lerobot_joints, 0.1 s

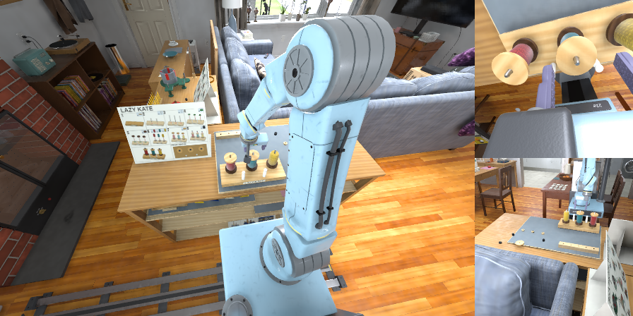R joints -5 16 4 130 -15 26 11, 460 50 192, 21 -1 -98, -3 -100 0, 68. Torso joints 536. Base. Head -10 52. Camera 14 171 716, 61 -11 -79, -18 -98 0
{"j1.pos": -5.0, "j2.pos": 16.2, "j3.pos": 3.7, "j4.pos": 129.5, "j5.pos": -15.4, "j6.pos": 26.4, "j7.pos": 11.4, "grip.pos": 95, "t1.pos": 535.5, "forward.pos": 0.0, "left.pos": 0.0, "turn_left.pos": 0.0, "pan.pos": -10.1, "tilt.pos": 51.9}

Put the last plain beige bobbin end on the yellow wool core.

{"j1.pos": -4.4, "j2.pos": 14.3, "j3.pos": 4.3, "j4.pos": 128.3, "j5.pos": -15.4, "j6.pos": 30.1, "j7.pos": 9.3, "grip.pos": 95, "t1.pos": 535.5, "forward.pos": 0.0, "left.pos": 0.0, "turn_left.pos": 0.0, "pan.pos": -10.1, "tilt.pos": 51.9}
